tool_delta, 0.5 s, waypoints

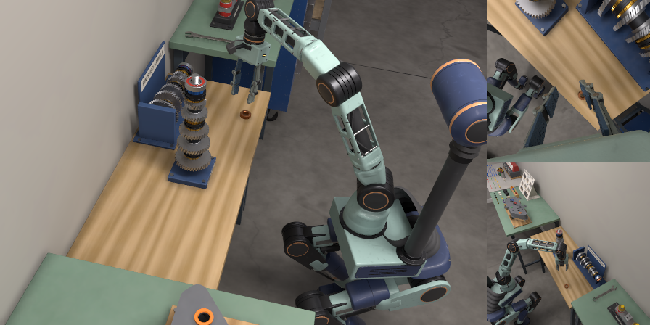R 89 980 1385, -8 99 -10, -77 0 63, 53. Base. Camera 1136, 6 68 73, 100 -9 0

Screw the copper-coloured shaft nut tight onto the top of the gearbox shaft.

R415534589502486472500 B500500500
